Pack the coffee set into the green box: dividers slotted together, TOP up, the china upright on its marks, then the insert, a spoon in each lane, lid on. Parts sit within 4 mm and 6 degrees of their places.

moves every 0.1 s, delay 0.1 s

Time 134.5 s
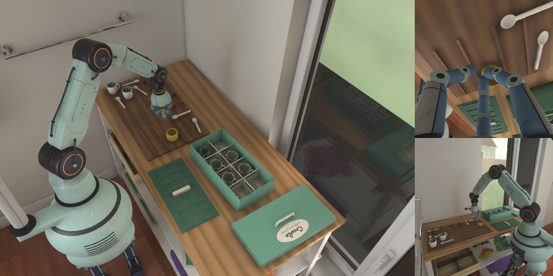C547 R451786557505600501596496472010t500478647i508504647m493504647e407668503

R457502545501476499500
R456502545501476499500
R457503544501477499500
R457503545501477499500
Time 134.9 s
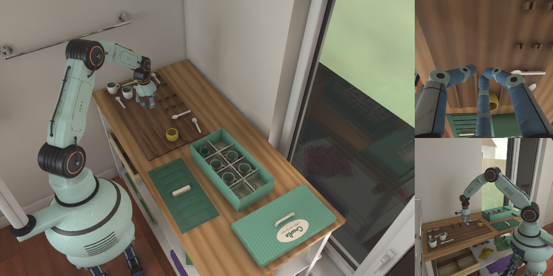C547 R431787577506600503599494508010t500478647i508504647m493504647e398673512

R455503545501476499500
R456503545501476499500
R457503545501477499500
R457503545501477498500
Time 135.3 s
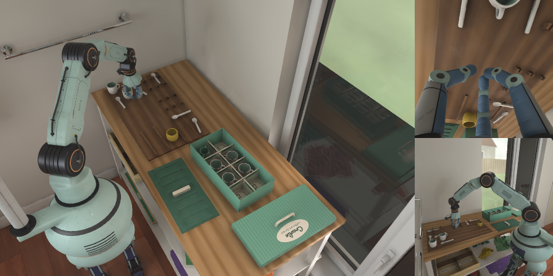C547 R412789598507600506590492543010t500478647i508504647m493504647e390681520

R458502543500477498500
R463502537500480498500
R472503528501485499500
R486504516501492500500
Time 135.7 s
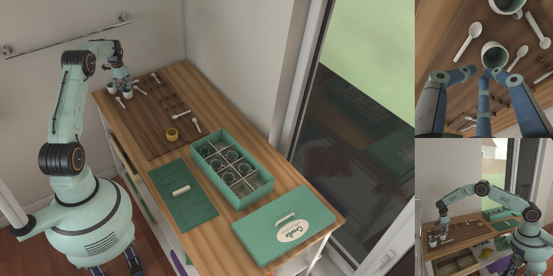C547 R395790615508599507572489569010t500478647i508504647m493504647e382694529

R495505505
R500504500
hold
hold
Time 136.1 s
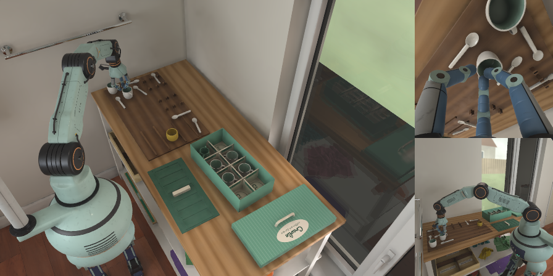C547 R392791617507599508569489572010t500478647i508504647m493504647e380699531

hold
R501507500
R500514500
R500516500
R500513500
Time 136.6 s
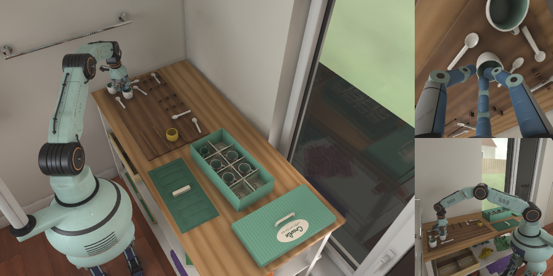C547 R393794618507599508569489572010t500478647i508504647m493504647e380700532

R500512500
R500510500
R500506500
hold
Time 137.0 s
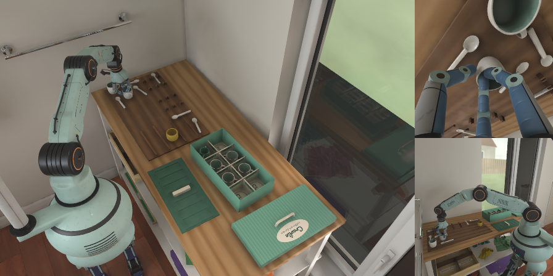C547 R393799618507599508569489572010t500478647i508504647m493504647e380703533

Ri499499499
Rm499500500
Rt500506500i496498500m503498500
hold
Rt500506500
Rt500504499
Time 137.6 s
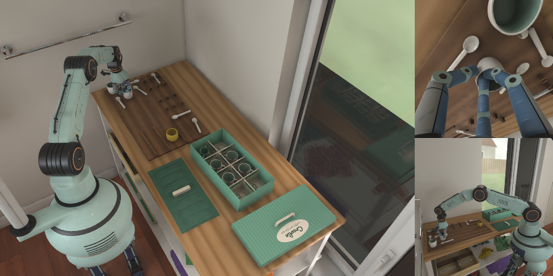C547 R393800618507599509569489572006t500482647i506504648m493504647e380703533

R500501500t500508496i489493492m511494493
Rt500515492i480488485m519489486
Rt500519489i474485478m525486479
Ri475487480m524488481
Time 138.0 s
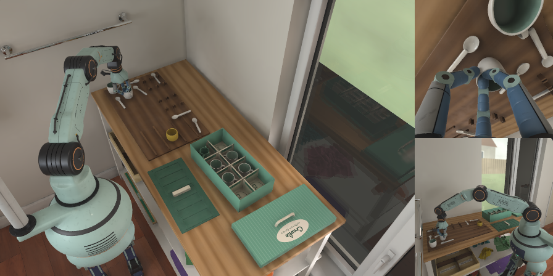C547 R392800618507599508569489572001t500485646i505501647m495501647e380703533

R500499500
R500492500
R500484500
R500477500
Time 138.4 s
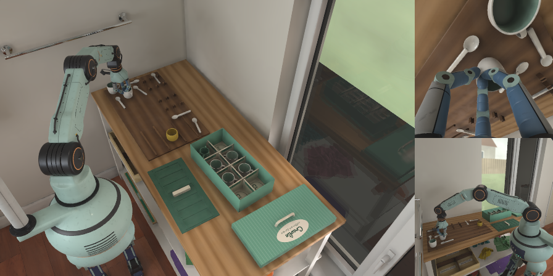C547 R393798618507599508569489572000t500486646i505500646m495500646e380703533

R500476500
R500485500
R500494500
hold
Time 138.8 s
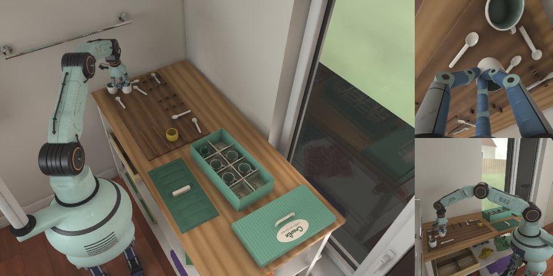C547 R392790617507599509569489572000t500486646i505500646m495500646e380698531

hold
R509499490500504499500
R520497480500509499500
R527494472500513500500
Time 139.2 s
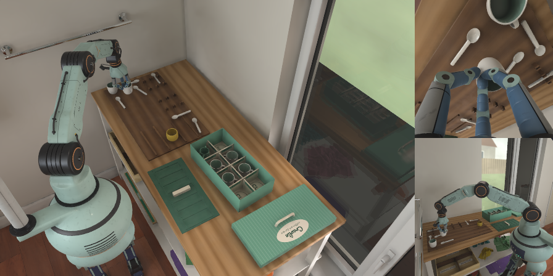C547 R395790615508599508572488569000t500486646i505500646m495500646e380696530

R530494468500515500500
R532494466500516500500
R533494465500517500500
R533494465500517500500
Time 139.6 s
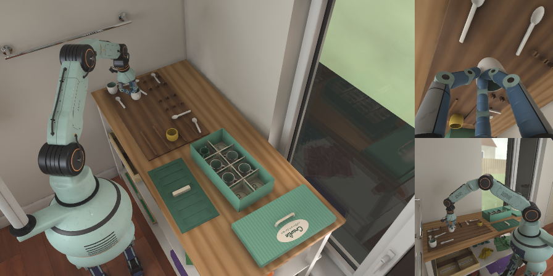C547 R409787600510599507585488551000t500486646i505500646m495500646e385684523

R532494466499516500500
R532494466499516500500
R533494465499516500500
R533494465499516499500
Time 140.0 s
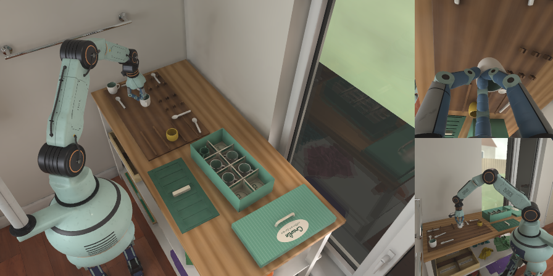C547 R423785585510599504595489528000t500486646i505500646m495500646e391675516

R532495466499516499500
R532495467500516500500
R533494466500516500500
R533494465499517500500
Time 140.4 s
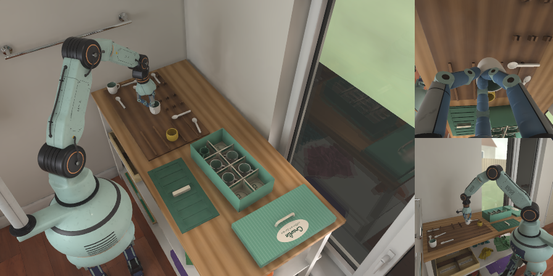C547 R438783570511599502599489504000t500486646i505500646m495500646e397669509

R533494465499517500500
R532494466499516499500
R533494466500516499500
R533495466500516500500
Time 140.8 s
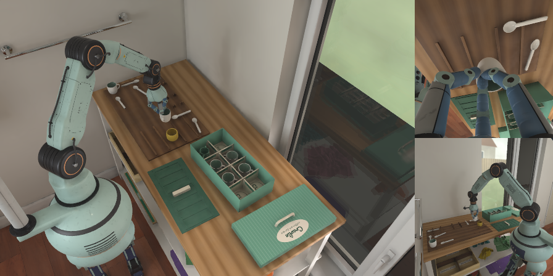C547 R452780554511599499597489478000t500486646i505500646m495500646e403665502

R533495466499516500500
R532495466499516500500
R532494466499516499500
R533494466500516499500
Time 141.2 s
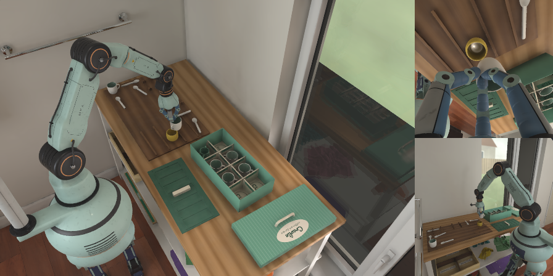C547 R467778538510599496589489455000t500486646i505500646m495500646e409663496

R533494467500516500500
R533495467499516500500
R532495466499516499500
R533495465500516499500
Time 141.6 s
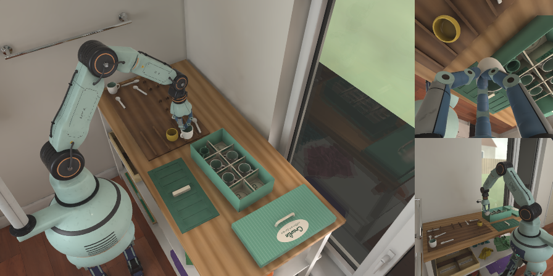C547 R481776523508599493575489435000t500486646i505500646m495500646e416662490

R533494466500516499500
R533494466499516500500
R533495466499516500500
R533495465500517500500
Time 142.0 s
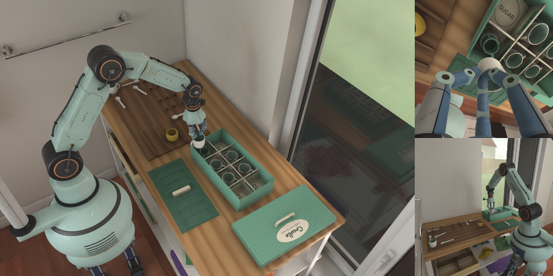C547 R495773508507599492557489418000t500486646i505500646m495500646e424663484

R533495466500516499500
R533494466499516499500
R532495466499516500500
R533495466500516500500
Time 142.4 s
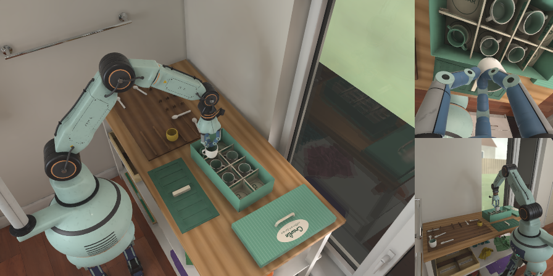C547 R510771492505599490535489407000t500486646i505500646m495500646e433666477

R534495465500516499500
R534495465499516499500
R533495467499516500500
R533496467500516500500
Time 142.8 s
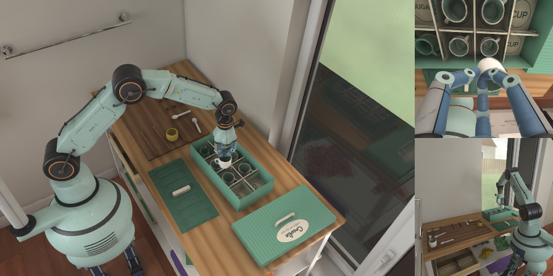C547 R524768477502599489511489401000t500486646i505500646m495500646e443672470

R533499466500516499500
R530509468499515499500
R526521472499512499500
R517529482500508500500
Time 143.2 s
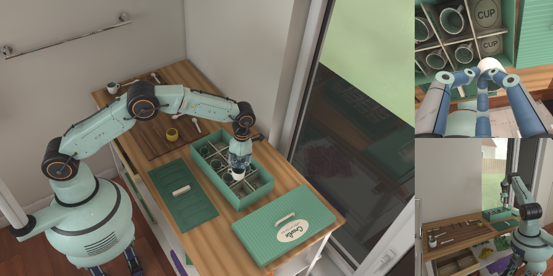C547 R538771462499599489487489401000t500486646i505500646m495500646e454683462

R508532492500504500500
R503522498
R500511500
R499504500500500499500
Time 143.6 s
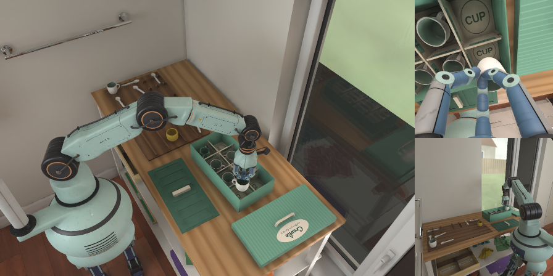C547 R541782459498599489482489402000t500486646i505500646m495500646e460692459

hold
hold
hold
R500511498502500499500
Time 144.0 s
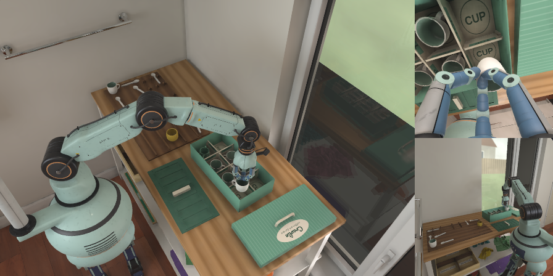C547 R541782459499599489482489402000t500486646i505500646m495500646e460692459

R500522497504500499500
R499528497
R500528499
R500524501
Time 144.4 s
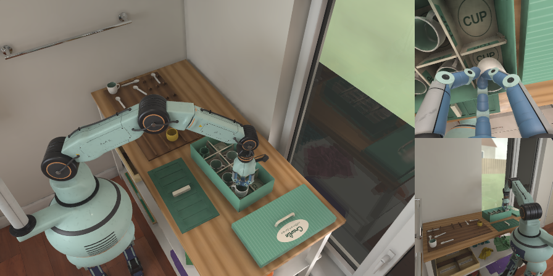C547 R541792458500600493482493402000t500486646i505500646m495500646e461694458

R500519501
R500515500
R500511500
R500506500
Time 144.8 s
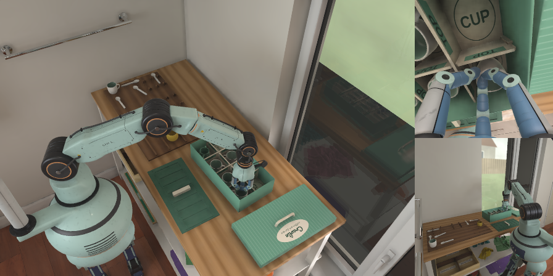C547 R541800458500600493482493402000t500486646i505500646m495500646e463699459

hold
hold
hold
Rt500491500i502504501m498504501
Rt500493499
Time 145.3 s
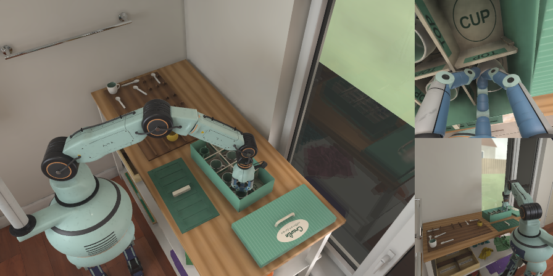C547 R541801458500600493482493402000t500486646i505500646m495500646e464700459

Rt500494498
Rt500495499
Rt500498501
Rt500499502
hold
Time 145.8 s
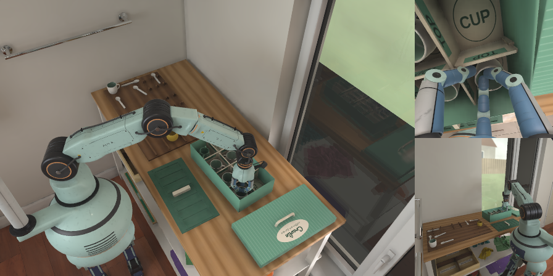C547 R541801458500600493482493402010t500477644i507504647m493504647e463700459

Rt500501501
hold
Rt500500501
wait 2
R500488500
R498475502500499500500
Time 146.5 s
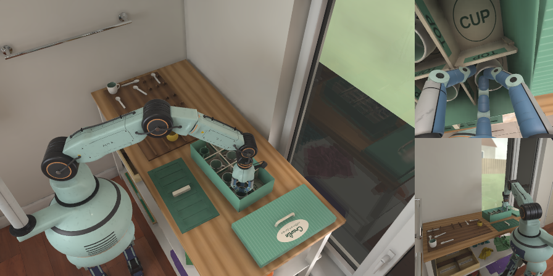C547 R541800458500600493482493402010t500477647i507504647m493504647e463700459

R491463509501494500500
R481458519501488501500
R469469531501481502500
R460486540502474503500
